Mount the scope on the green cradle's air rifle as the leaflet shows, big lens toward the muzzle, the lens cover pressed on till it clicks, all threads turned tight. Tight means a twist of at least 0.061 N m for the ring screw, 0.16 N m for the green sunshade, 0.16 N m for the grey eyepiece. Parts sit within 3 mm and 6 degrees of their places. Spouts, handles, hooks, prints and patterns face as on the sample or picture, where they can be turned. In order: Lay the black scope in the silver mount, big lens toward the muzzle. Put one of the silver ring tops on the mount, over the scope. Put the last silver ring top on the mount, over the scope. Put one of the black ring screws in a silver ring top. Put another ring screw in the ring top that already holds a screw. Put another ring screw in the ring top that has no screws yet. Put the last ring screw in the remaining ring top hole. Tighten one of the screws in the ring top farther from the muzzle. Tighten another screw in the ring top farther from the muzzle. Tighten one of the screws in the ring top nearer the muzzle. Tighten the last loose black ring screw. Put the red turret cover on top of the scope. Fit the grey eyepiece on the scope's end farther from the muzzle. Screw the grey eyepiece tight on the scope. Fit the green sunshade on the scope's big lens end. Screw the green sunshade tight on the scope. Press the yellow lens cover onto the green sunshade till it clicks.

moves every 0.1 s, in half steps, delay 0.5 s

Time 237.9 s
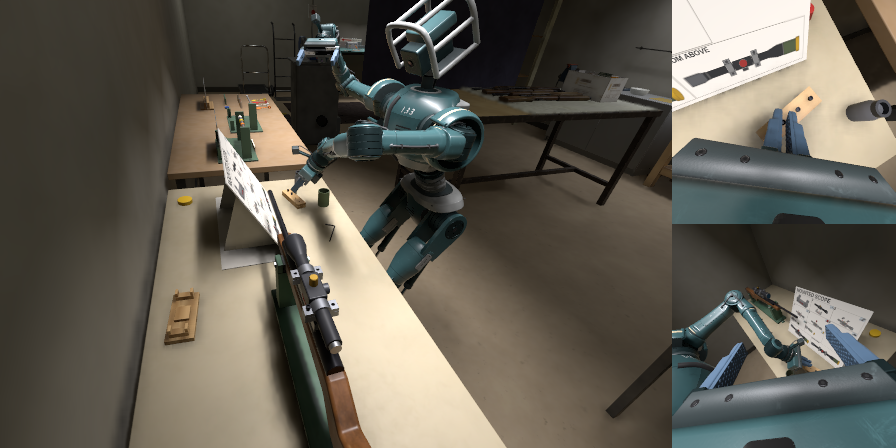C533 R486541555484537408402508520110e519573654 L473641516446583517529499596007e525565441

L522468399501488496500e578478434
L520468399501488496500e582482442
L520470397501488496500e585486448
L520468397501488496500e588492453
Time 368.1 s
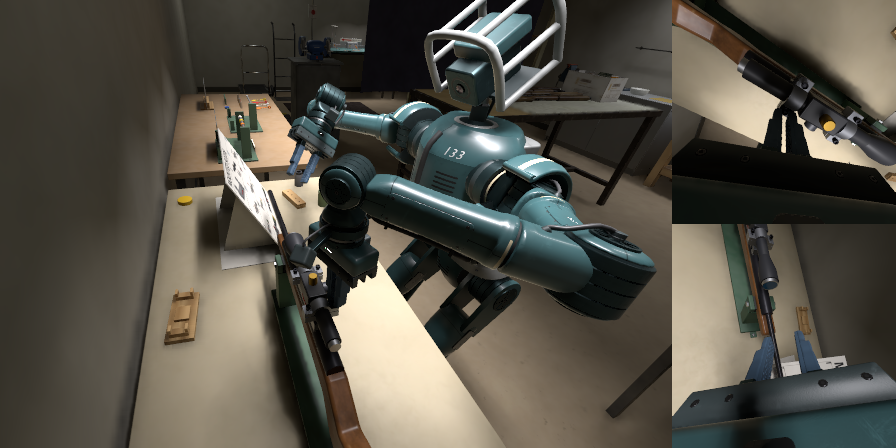C533 R485585423469569434424441473030e494576528 L509602344500600500448500585006e579558318

hold
L499500496498542500500
L499500494498570500510
L500500498500512500506
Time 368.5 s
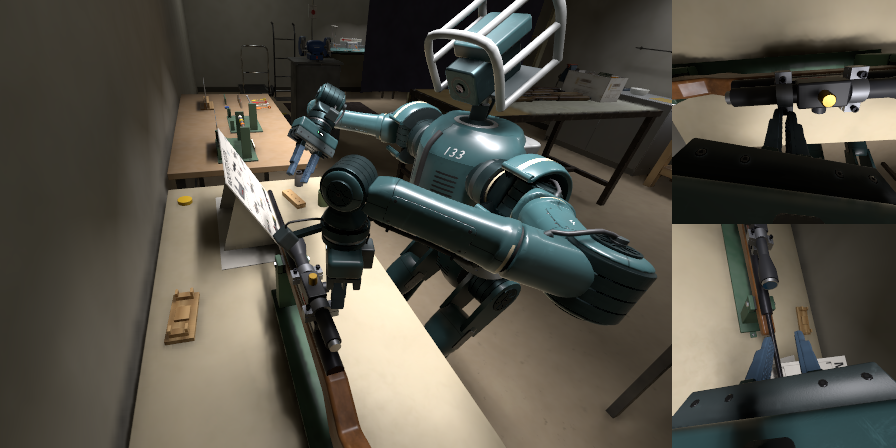C533 R485585423469569434424441473030e494576528 L510602343500600500499500600006e580559318

L500502502500440500500e502492502
L499502506500408500500
L499498506500402502500
L499500506500400502500
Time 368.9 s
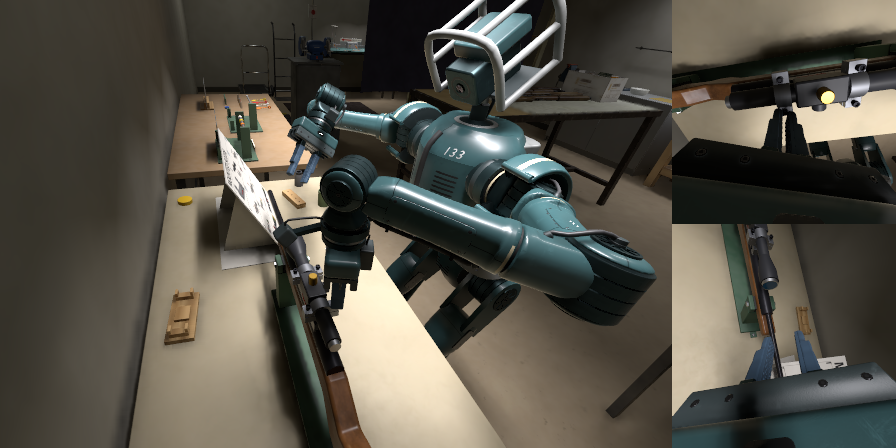C533 R485585423469569434424441473030e494576528 L510602343500600500520500598006e579559318

L499500504502414500488
L498500502500486500500
L501500496498560500500e502498500
L503500493500592500500
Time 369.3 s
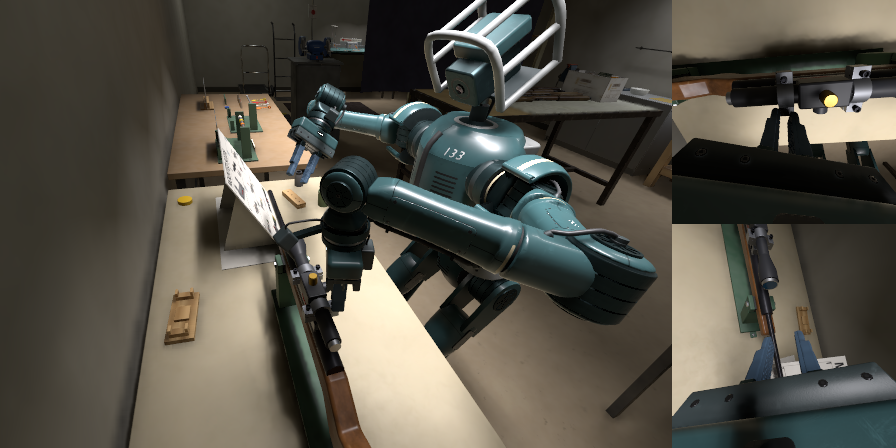C533 R485585423469569434424441473030e494576528 L510602343500600500478500597012e580558318

L501500494500598498500
L501500494498600498500
L499500494500586500510
L500500498500516500506
